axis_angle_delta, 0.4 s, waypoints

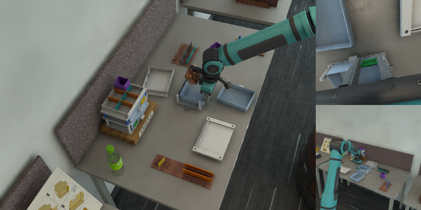R 670 480 702, 5 2 -100, -36 93 0, 37. Camera 93 1246 1860, 48 -39 -78, -70 -71 -8

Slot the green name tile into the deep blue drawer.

position: 0.5 0.1 -1.2; rotation: 0.98 -0.13 -0.13 6.4; gripper: 3.3
